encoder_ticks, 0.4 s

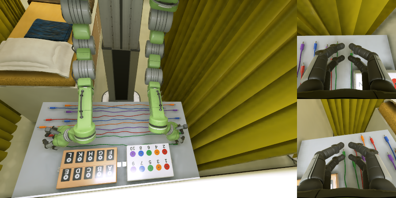R joints -6 13 61 17 84 127 -37, 568 -337 105, -10 -77 -62, -99 13 0, 9, tips 18 -13 147, 18 12 147, -18 12 147, -18 -12 147. L joints -4 12 46 48 89 131 -57, 584 325 104, 1 66 -75, 100 -3 -1, 9, tips 18 13 147, 18 -12 147, -18 -12 147, -18 12 147. Torso joints 741. Base. Camera 795 4 851, -51 19 -84, 10 98 16
1978,2197,2746,2238,3008,3490,1625,9,18,-13,147,18,12,147,-18,12,147,-18,-12,147,1997,2187,2569,2592,3064,3539,1400,9,18,13,147,18,-12,147,-18,-12,147,-18,12,147,741,0,0,2048

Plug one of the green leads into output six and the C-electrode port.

1988,2307,2595,2229,3027,3487,1700,9,18,-13,147,18,13,147,-18,13,147,-18,-13,147,2039,2217,2539,2569,3223,3459,1444,9,18,13,147,18,-13,147,-18,-12,147,-18,12,147,737,0,0,2048
